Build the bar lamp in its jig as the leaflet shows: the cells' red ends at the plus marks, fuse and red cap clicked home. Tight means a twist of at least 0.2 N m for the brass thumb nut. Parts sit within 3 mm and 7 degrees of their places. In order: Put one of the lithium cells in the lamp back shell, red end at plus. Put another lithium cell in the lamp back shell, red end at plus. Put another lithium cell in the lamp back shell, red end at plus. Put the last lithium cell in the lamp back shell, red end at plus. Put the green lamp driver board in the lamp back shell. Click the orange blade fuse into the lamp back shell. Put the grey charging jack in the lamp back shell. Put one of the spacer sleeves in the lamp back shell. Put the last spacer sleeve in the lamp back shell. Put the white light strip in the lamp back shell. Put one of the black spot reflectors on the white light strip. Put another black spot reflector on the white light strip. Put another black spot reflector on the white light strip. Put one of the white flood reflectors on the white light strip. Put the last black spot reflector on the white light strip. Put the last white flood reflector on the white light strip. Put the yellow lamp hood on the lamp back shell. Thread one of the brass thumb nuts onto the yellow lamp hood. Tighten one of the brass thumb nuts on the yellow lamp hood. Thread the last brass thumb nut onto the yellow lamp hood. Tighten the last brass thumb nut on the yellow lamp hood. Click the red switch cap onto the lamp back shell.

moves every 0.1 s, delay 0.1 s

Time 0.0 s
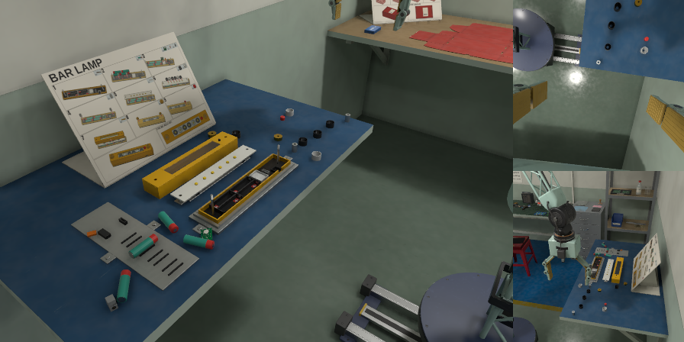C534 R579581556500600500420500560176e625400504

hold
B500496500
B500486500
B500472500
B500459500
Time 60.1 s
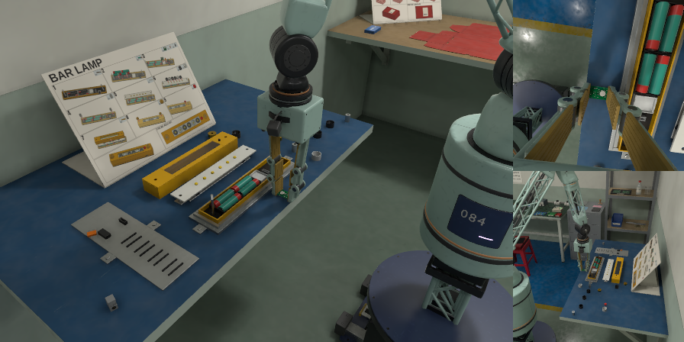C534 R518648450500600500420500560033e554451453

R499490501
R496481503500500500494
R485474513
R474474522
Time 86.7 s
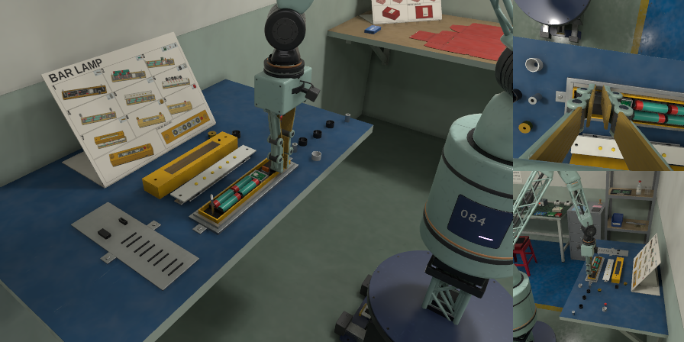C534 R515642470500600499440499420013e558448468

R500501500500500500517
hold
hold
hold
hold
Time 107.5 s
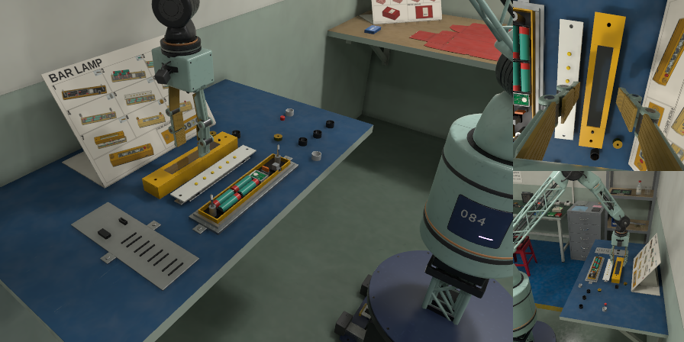C534 R458634480500600499421501561074e540464472

R500513502
R499516501
R499514501
R500512500
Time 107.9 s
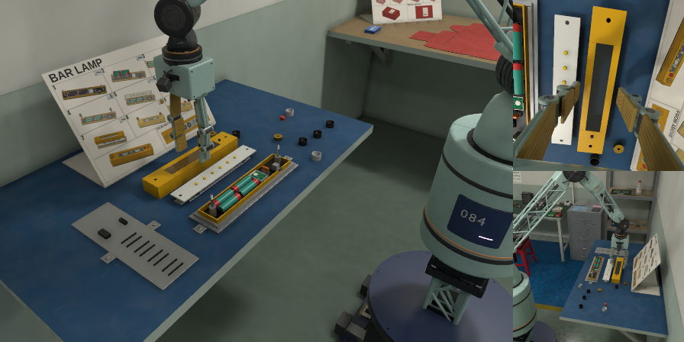C534 R458638480500600500421500562074e537466472

R500511500
R500507500
hold
hold
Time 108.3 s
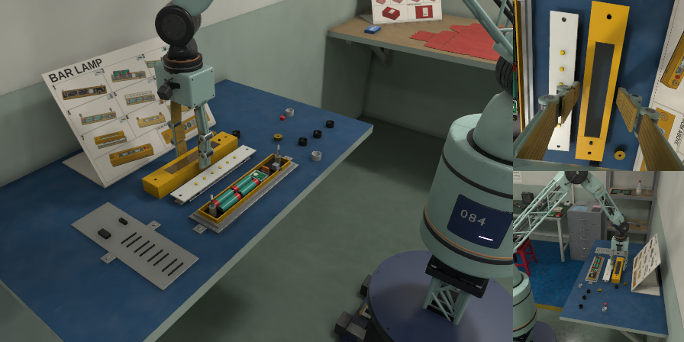C534 R458643480500600500421500562074e535469473

hold
R500500500500500500472
hold
hold
hold
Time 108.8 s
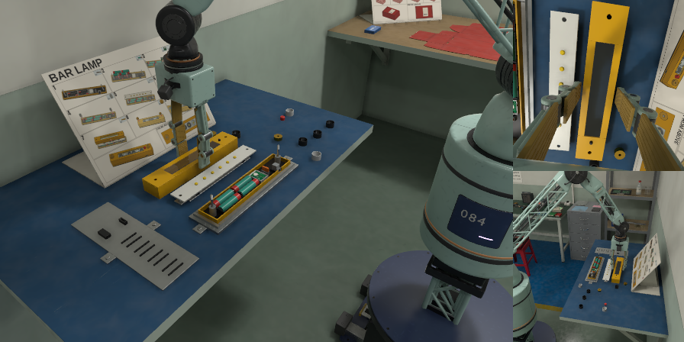C534 R458643480499600500421499562062e535469473

hold
hold
hold
R497499502
R494498504
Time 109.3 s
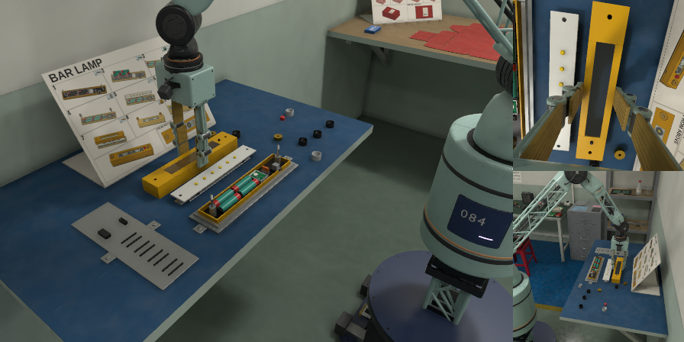C534 R458643480499600500421499562057e535468473

R493500505
R495501504
R497501502
hold
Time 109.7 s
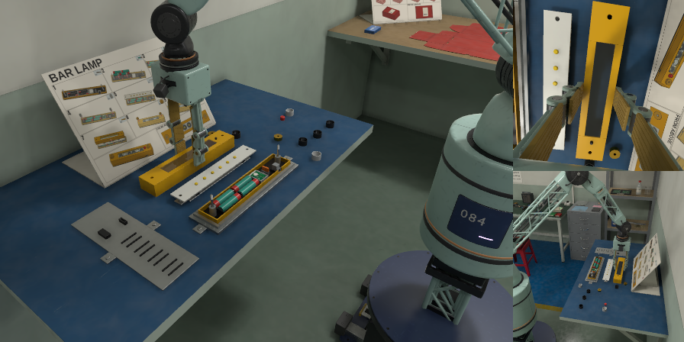C534 R455643482500600500421500562057e534470474

hold
R500500500
R500500500500500500516
hold
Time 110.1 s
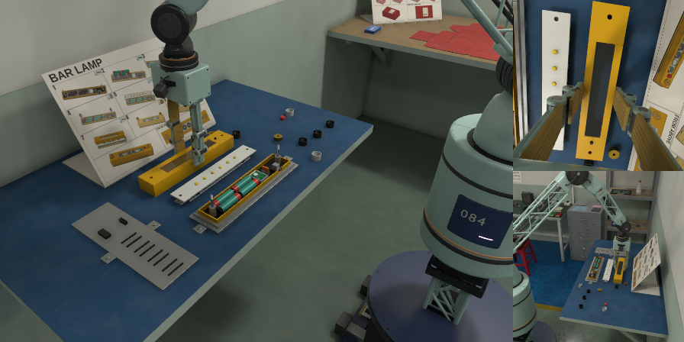C534 R455643482500600500421500562057e534470474

R500500500
hold
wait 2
R500499500
R500490500
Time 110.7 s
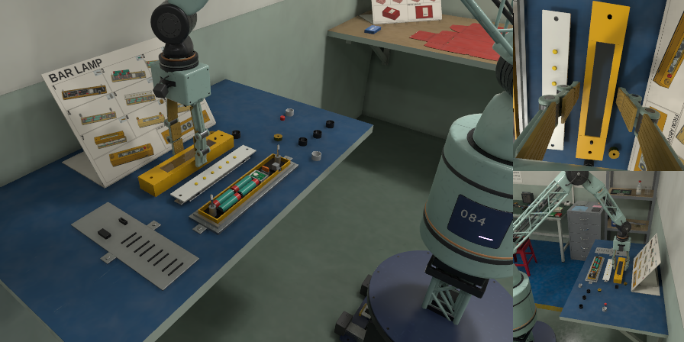C534 R455643482500600500421500562073e534470474

R503481498
R518479489
R533485480500499500500
R537492477
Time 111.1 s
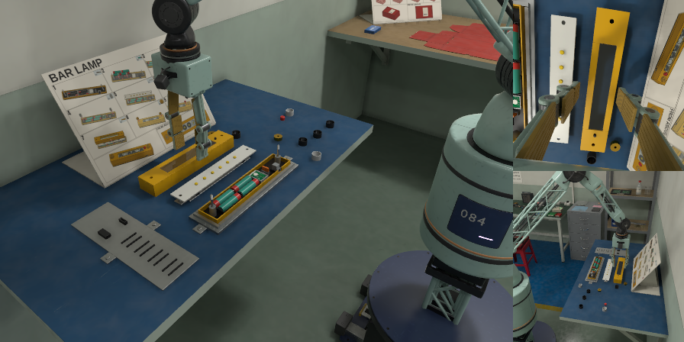C534 R458636481499600500421500562073e539465472

R534499480500499499500
R524506486
R514507492
R505506496
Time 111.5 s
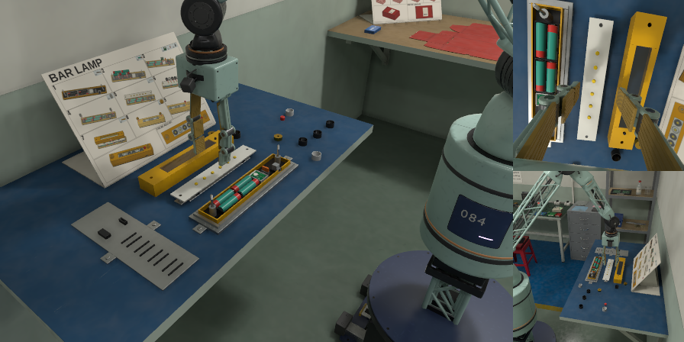C534 R473635472498600501421498561073e546457467

hold
hold
hold
R500500500499500500489
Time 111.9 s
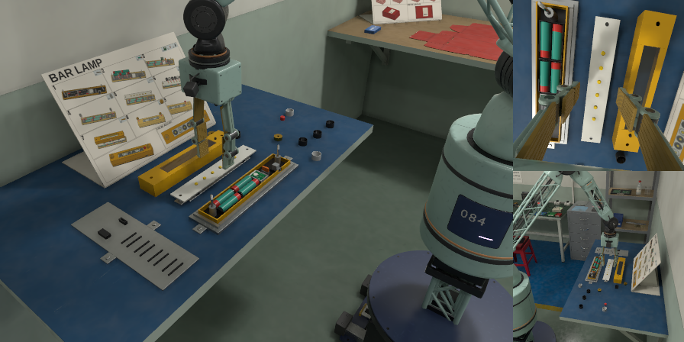C534 R474636471499600500421499561073e546458467

hold
hold
hold
hold
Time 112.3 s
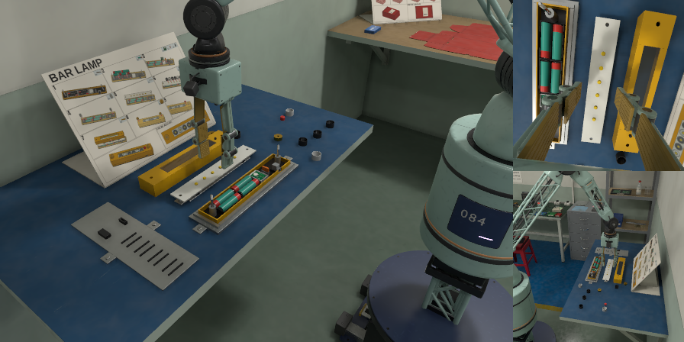C534 R474636471499600500421500561062e546458467

hold
R500504501
R500511501
R500515500
R501515500
